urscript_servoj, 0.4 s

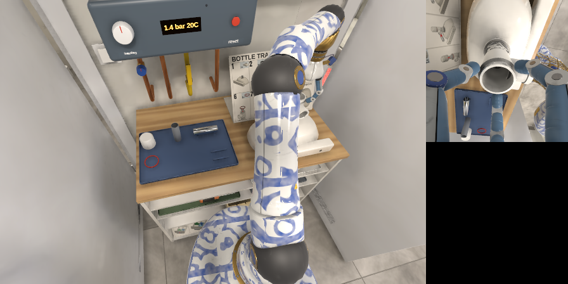R joints -1 45 -55 66 34 86 147, 542 -254 235, -2 -2 -100, -97 25 2, 57, tips 0 -36 147, 33 17 147, -31 18 146. Torso joints 497. Base. Camera 14 140 713, 60 -9 -80, -14 -99 0
servoj([-0.0161, 0.7796, -0.9550, 1.1479, 0.5877, 1.4944, 2.5664])
rq_move(153)
set_thumb([0.000, -0.036, 0.147])
set_index([0.033, 0.017, 0.147])
set_middle([-0.031, 0.018, 0.146])
set_torso([0.497])
set_base([0.000, 0.000, 0.0000])

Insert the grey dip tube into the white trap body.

servoj([-0.0479, 0.7108, -0.9589, 1.1816, 0.5649, 1.4605, 2.4946])
rq_move(154)
set_thumb([0.000, -0.037, 0.147])
set_index([0.032, 0.018, 0.147])
set_middle([-0.032, 0.018, 0.146])
set_base([0.000, 0.000, -0.0002])
